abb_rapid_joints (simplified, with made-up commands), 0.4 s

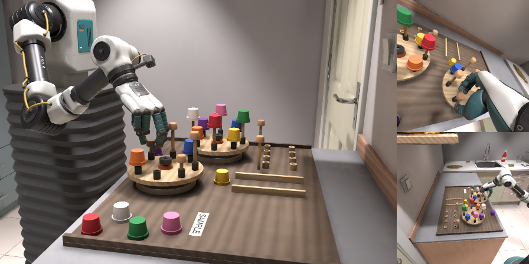R joints 28 28 103 17 -94 22, 534 -397 90, 1 3 -100, 94 -34 0, 31, tips 16 23 124, 24 69 126, 6 69 125, -10 42 58, -22 40 53. Torso joints 365. Base. Camera 957 -1166 350, -35 90 -26, 93 37 0
MoveAbsJ [28.3,27.7,102.9,16.9,-93.6,22.3], v10, fine, tool0;
g_MoveTo 30.8;
Set_thumb [15.6,23.3,124.3];
Set_index [24.0,69.4,125.6];
Set_middle [5.6,68.8,125.0];
Set_ring [-10.3,42.1,57.8];
Set_little [-21.5,39.9,52.7];
Set_torso [364.8];
Set_base [0.0,0.0,0.0];

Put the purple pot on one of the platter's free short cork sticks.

MoveAbsJ [28.9,27.9,103.5,17.1,-94.7,22.4], v20, fine, tool0;
g_MoveTo 38.4;
Set_thumb [14.6,20.0,124.2];
Set_index [24.0,73.5,125.5];
Set_middle [6.6,73.5,125.0];
Set_ring [-10.3,40.7,63.6];
Set_little [-21.0,39.6,57.0];
